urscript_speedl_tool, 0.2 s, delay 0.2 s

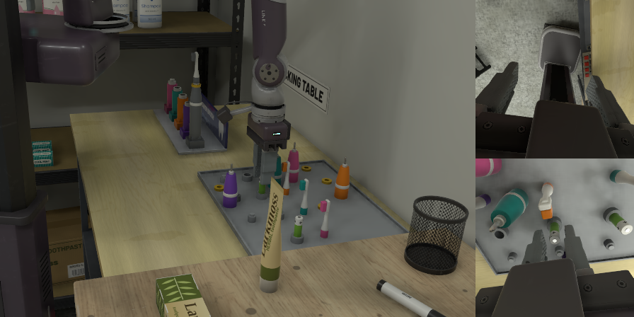R 77 490 1077, 0 100 0, 34 0 -94, 27. L -538 222 1411, 0 100 0, 100 0 -5, 94. Base. Camera 549, 2 39 92, 100 -5 0

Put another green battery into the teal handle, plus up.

speedl(in_tool([-0.001, 0.000, -0.002, 0.00, 0.00, 0.00]), a=5) # right
rq_move(254) # right
speedl(in_tool([0.000, 0.000, 0.000, 0.00, 0.00, 0.00]), a=5) # left
rq_move(0) # left
set_base([0.000, 0.000, 0.00])
